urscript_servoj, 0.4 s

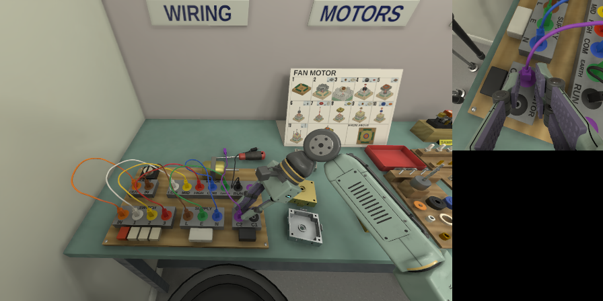R joints 95 77 -73 131 130 -97 116, 477 -45 62, -20 62 -76, 95 32 0, 19. Torso joints 619. Base. Camera 239 2 503, 73 2 -69, 2 -100 0
servoj([1.6527, 1.3372, -1.2675, 2.2781, 2.2706, -1.6876, 2.0170])
rq_move(214)
set_torso([0.619])
set_base([0.000, 0.000, 0.0000])

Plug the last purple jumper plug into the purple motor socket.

servoj([1.5887, 1.4279, -1.1658, 2.1718, 2.3424, -1.7807, 1.9756])
set_base([0.000, 0.000, 0.0002])
